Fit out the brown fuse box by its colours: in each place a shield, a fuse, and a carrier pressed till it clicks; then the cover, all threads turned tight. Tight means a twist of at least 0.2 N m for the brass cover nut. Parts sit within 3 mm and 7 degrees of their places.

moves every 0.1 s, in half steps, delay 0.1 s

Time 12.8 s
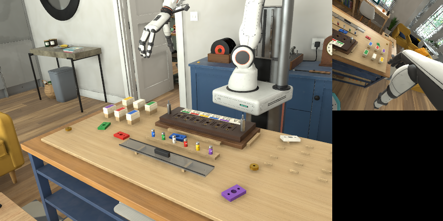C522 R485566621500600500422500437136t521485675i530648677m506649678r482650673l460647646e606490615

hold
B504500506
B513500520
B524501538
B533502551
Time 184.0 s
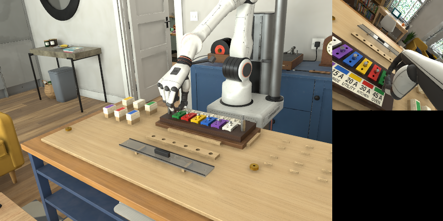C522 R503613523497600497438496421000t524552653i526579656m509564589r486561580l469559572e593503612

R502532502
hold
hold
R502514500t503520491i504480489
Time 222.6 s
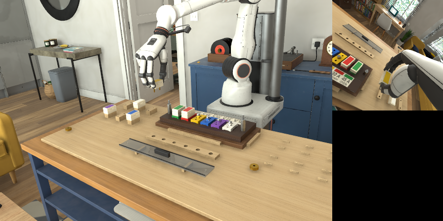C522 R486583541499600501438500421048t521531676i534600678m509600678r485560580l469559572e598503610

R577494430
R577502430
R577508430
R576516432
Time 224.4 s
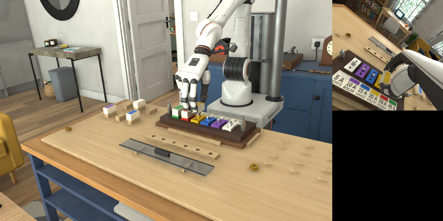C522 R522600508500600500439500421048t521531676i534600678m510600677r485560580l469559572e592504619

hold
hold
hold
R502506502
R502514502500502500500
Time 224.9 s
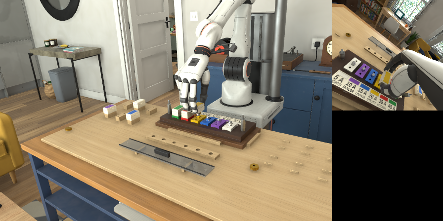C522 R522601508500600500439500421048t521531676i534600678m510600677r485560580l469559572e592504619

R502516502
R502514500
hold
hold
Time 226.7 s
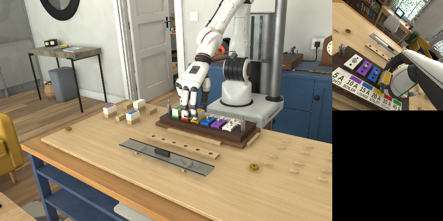C522 R522607508500600500438500422050t521529676i534601679m509601678r486561579l469559572e591503617

R502496502t500499499i500501499m500501499
R500490502t500498500i500502500m500502500
R500480502t500493500i500508500m500508500r500498505l501498504
R500472502t500493501i500510500m500509500l500498504
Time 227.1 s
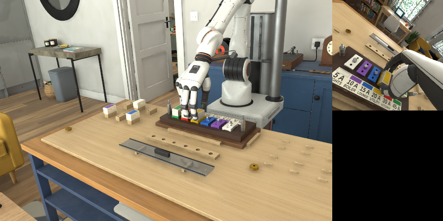C522 R522606508500600500438500422055t521527676i534604678m509604678r486561580l469559572e591504618

R500468502i500506500m500506500r500497509l501497508
R500468500r500499506l500499505
R500478500t501500500r500500505l500500504
Rr500500503l501500502
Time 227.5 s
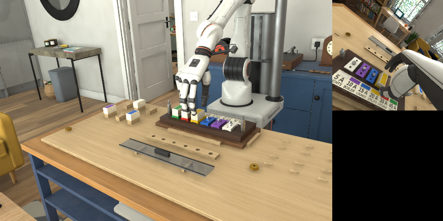C522 R522599508500600500438500422069t521521677i534611678m509612678r486558589l469556580e593504620

Rr500500503l501500502
Rr500500503l501500502
R498496502r500499502l500500502
R496484501
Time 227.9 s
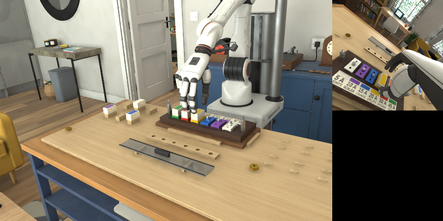C522 R523599508500600500438500422069t521521677i534611678m509611678r486558593l470556583e593504620

R487470504l501499501
R462466515
R434470527
R415476532
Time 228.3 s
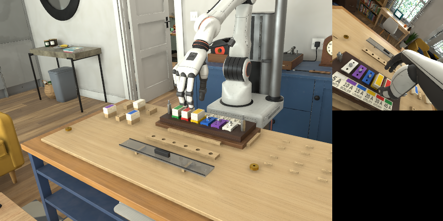C522 R514592511500600500438500422069t521521677i534611678m509612678r486557594l470555584e594504618

R406480535
R402482537
R402486537
R404494537
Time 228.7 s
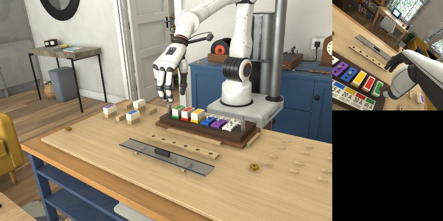C522 R496589518501600500438500422069t521521677i534611678m509611678r486557594l470555584e590502609

R406502537
R406516537
R408528535
R408538535
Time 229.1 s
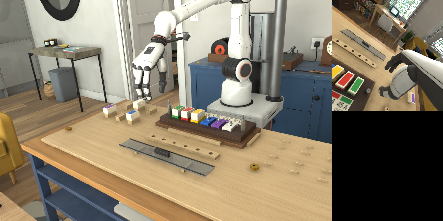C522 R475591526501600500438501421069t521521677i534611678m509611678r486557594l470555584e578501601

R412542534
R423546529
R436546525
R464542515
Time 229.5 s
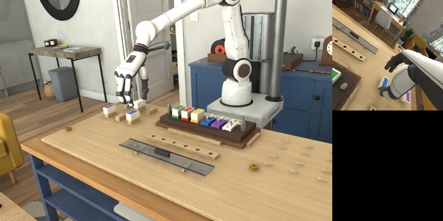C522 R457600533501600500438501422069t521521677i534611678m509612678r486557594l470555584e563503596

R487532504
R500518500
hold
hold
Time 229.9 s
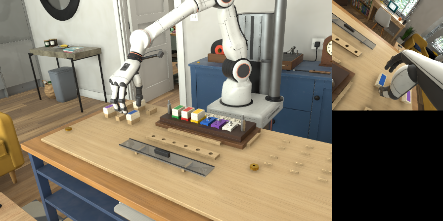C522 R453606534500600500438500422069t521521677i534611678m509612678r486557594l470555584e560504595

hold
hold
hold
hold
R504498499
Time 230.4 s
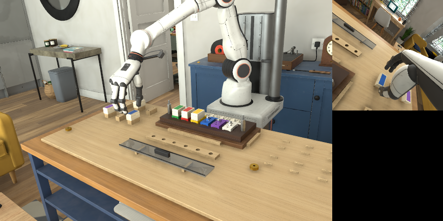C522 R453606534500600500438500422069t521521677i534611678m509612678r486557594l470555584e561504595

hold
hold
hold
R502510502
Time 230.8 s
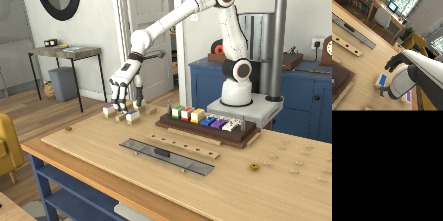C522 R454606534500600500438500422069t521521677i534611678m509612678r486557594l470555584e561504595

R502520502500498500500
R502526502
R502526502
R502522500
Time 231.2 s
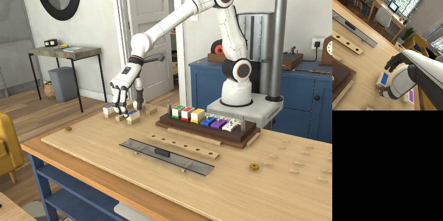C522 R454611534500600500439500421069t521521677i534611678m509612678r486557594l470555584e559504595

R502516500
R502508500
hold
hold
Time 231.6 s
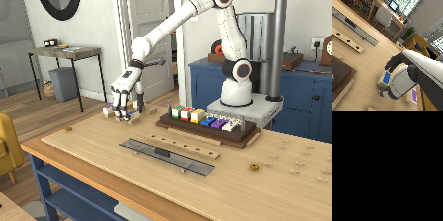C522 R454614534500600500438500421069t521521677i534611678m509612678r486557594l470555584e558505594

Rt500503500i500497500m500498500
Rt500509500i500491500m500492500
Rt500512500i500488500m500488500
Rt500511500i500487500m500488500
Rt500498500i500494500m500495500
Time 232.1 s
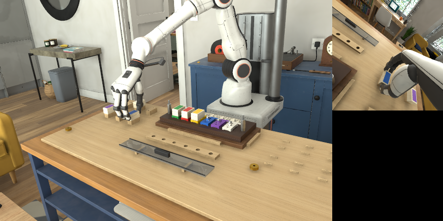C522 R454614534500600500438500421050t521529677i534601679m509601678r486557594l470555584e558505594

Rt500506499i499497499m500499499
Rt502520496i498494498m499495498r500501496l500501497
Rt503532492i498489497m499490496r500500496l501500496
Rt503532491i498485496m499487495r500500496l501501496
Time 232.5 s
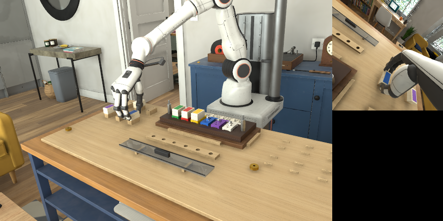C522 R454614534500600500438500421048t521531676i533601678m509601678r486557590l470556582e558505594

Rt503532492i499482496m500485495r500500496l501501496
Rt502531492r500500496
Rr500501496l500501497
Rr500501496l500501497
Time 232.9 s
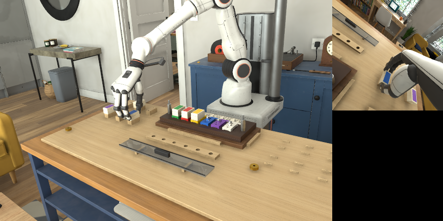C522 R454614534500600500438500421048t521531676i534600678m509601677r486557586l470557577e558505594

hold
R500496500r499501496l500501497
R500490500
R500486500
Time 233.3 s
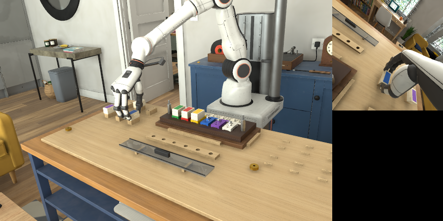C522 R454613534500600500438500421048t521531676i534600678m509601677r486558581l469559574e558505594

R502480500t503532492r500502498l500501499
R502472500
R502462500
R513446496
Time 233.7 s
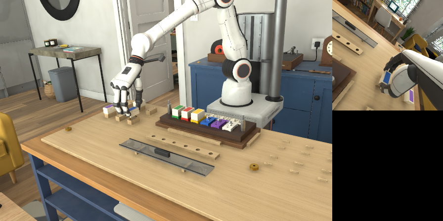C522 R454607534500600500438500421048t521531676i534600678m509601677r486560580l469560573e560504595

R530436490
R555436480
R575444470
R586450464
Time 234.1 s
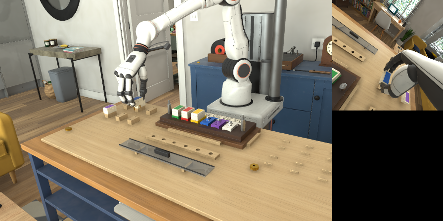C522 R467593528499600500438500421048t521531676i534600678m509601677r486560580l469560573e572502599

R586450464
R588448464
R586452466
R588468464t504532492r499501499
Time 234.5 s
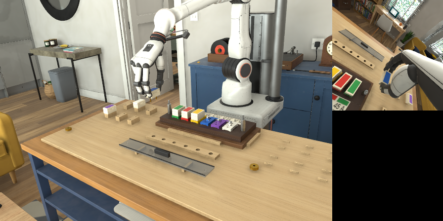C522 R484584521499600500438499421048t521531676i534600678m509601677r486560580l469560573e586502606

R592488461
R597502459
R597510459
R594512461
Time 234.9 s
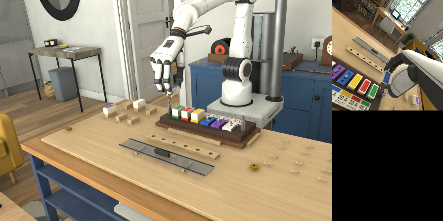C522 R504583512499600500438500421048t522531677i534600678m509601677r485561579l469560572e593503614

R594514461
R596518461
R588526462
R569546469
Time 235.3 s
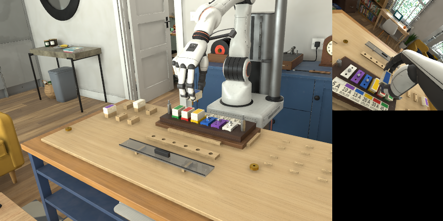C522 R527589503499600500439500421048t522531677i534600678m509601677r485561579l469560572e592504621

R547564480
R523558491
R508540497
R500520500
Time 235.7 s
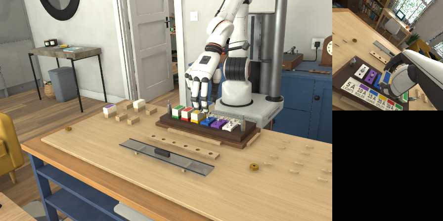C522 R532599501500600500439500421048t522531677i534600678m509601677r485561579l469560572e589503620

hold
hold
R500498502
hold
hold
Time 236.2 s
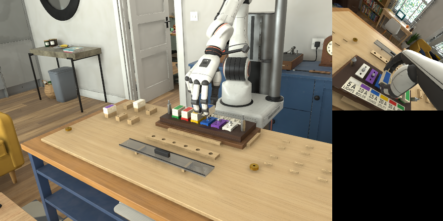C522 R532600501500600500439500421048t522531677i534600678m509601677r485561579l469560572e589503619

R498500502
hold
R498500502
R498498502
hold
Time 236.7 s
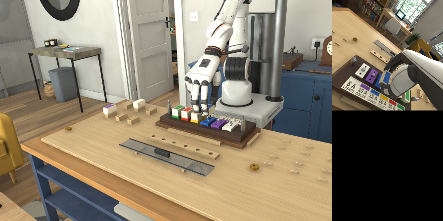C522 R531600501500600500439500421048t522531677i534600678m509601677r485561579l469560572e589503619

hold
R500506500
R500514500
R500516500
R500512502
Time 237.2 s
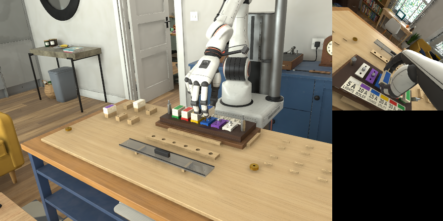C522 R531603501500600500439500421048t522531677i534600678m509601677r485561579l469560572e588503618

R500508502
hold
hold
hold
R500510502t505543486i497476493m499480493r500501500
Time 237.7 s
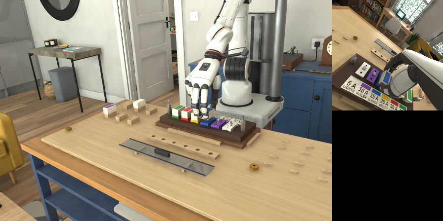C522 R531603501500600500439500421048t522531677i534600678m509600677r485561579l469560572e588503618

R500518502t505546485i496475493m499479493
R500526502t505546484m499478493
R500528500
R500530502
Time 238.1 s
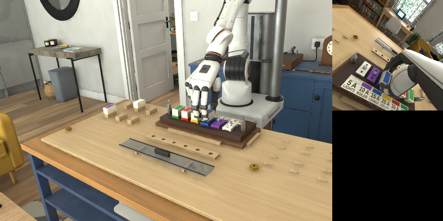C522 R531606501500600500439500421047t522531676i533600678m509600677r486561579l469560572e588503617

R500534502
R500526502
hold
hold
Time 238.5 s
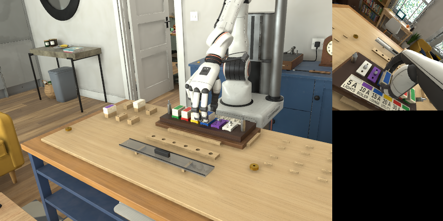C522 R531607501500600499439499421047t521531676i533599678m509599677r486561579l469560572e587503616

R500514502t502525495i499488498m499489497
R500502502t500501500i500500501m500499500
R500500502t500499500i500501500m500501500
R500500502t500499500i500501500m500501500
R500496502t500499499i500502499m500501499
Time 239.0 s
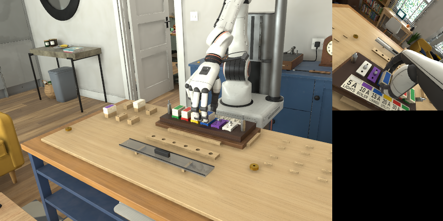C522 R531607501500600500439500421052t521528676i533601678m509601678r486561579l469560572e588503617

R500490502t500498500i500502500m500502500
R500480502t500493500i500508500m500509500r500497504l501497503
R500472502i500508500m500510500r500496505l500498504
R500468500m500506500r500498508l501497508
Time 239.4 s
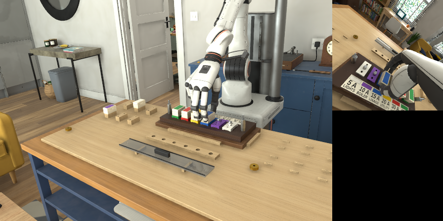C522 R531604501500600500439500421062t521524676i533607678m509608678r486559582l469558574e588503618

R500468500t500499500r500499506l500499505
R500478500l501500503
Rr500500503l501500502
Rr500500503l501500502
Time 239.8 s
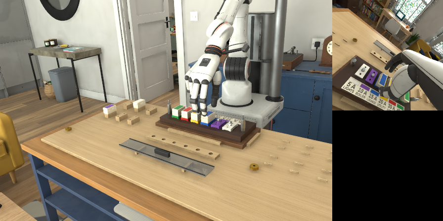C522 R531599501500600500439500421068t521521676i533611678m509611677r486557589l469556580e589503620

Rr500500503l500500502
R495500503r500500503l500500502
R482496510
R467490520l501499502
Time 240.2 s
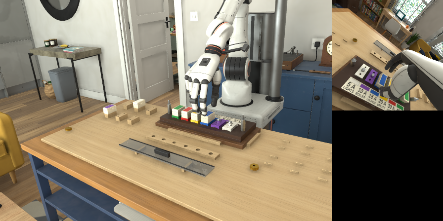C522 R531599501500600500439500421068t521521676i533611678m509611677r486557593l469556583e589503619

R443482530
R423476542
R410472548
R406472549
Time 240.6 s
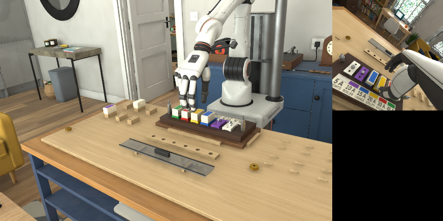C522 R517595508501600500439500421068t521521676i533611678m509611677r486557594l470555585e593504617

R406474551
R406474551
R404480551
R404490551
